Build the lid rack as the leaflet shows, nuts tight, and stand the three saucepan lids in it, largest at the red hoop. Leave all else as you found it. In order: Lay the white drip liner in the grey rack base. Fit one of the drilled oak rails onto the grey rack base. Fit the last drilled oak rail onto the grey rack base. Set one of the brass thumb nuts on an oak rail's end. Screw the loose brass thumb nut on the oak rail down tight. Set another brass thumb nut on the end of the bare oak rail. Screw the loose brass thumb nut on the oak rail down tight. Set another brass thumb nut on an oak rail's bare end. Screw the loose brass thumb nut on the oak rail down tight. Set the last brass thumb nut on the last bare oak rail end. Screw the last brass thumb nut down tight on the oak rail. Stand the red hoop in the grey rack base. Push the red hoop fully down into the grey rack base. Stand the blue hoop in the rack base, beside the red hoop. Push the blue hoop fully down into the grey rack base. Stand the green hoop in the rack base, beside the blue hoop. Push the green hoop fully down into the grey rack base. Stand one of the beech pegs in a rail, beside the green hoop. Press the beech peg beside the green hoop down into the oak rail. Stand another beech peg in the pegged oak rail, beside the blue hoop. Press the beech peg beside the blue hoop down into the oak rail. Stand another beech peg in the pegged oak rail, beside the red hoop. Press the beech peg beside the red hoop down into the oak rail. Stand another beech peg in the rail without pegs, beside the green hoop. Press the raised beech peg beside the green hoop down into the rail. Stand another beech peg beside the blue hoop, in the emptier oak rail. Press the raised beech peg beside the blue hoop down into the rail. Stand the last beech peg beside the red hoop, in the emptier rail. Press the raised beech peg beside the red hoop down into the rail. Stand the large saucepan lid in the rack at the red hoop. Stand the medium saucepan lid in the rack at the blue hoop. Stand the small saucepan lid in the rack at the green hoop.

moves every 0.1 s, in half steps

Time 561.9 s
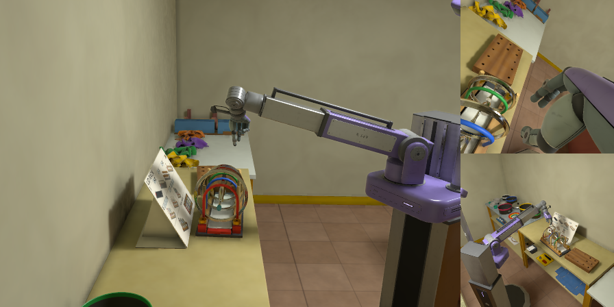C517 R507621678502600504515496599040t515521622i524575623m506575623r491531579l482532570e530578648

hold
hold
hold
hold
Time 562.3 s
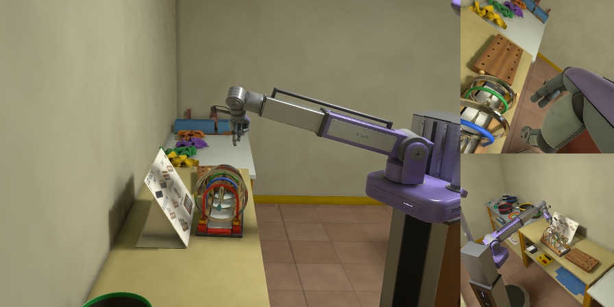C517 R507621678502600504515496599040t515521622i524575623m506575623r491531579l482532570e530578648

done
